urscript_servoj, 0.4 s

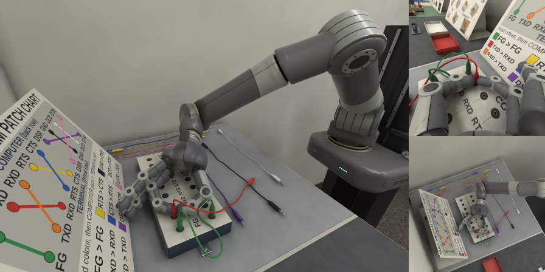R joints -28 49 -48 97 75 104 -73, 735 168 872, 38 83 -40, 91 -40 4, 3, tips 0 -16 159, 30 96 175, 0 10 160, -30 100 174. Torso joints 571. Base. Camera 766 480 1213, -26 -85 -46, -96 29 1
servoj([-0.4919, 0.8606, -0.8414, 1.6997, 1.3122, 1.8115, -1.2685])
rq_move(250)
set_thumb([0.000, -0.016, 0.159])
set_index([0.030, 0.096, 0.175])
set_middle([0.000, 0.010, 0.160])
set_ring([-0.030, 0.100, 0.174])
set_torso([0.571])
set_base([0.000, 0.000, 0.0000])

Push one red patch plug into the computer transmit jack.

servoj([-0.4891, 0.8557, -0.8384, 1.6997, 1.3038, 1.8117, -1.2518])
rq_move(243)
set_thumb([0.000, -0.019, 0.159])
set_index([0.030, 0.097, 0.175])
set_middle([0.000, 0.013, 0.161])
set_base([0.000, 0.000, -0.0001])
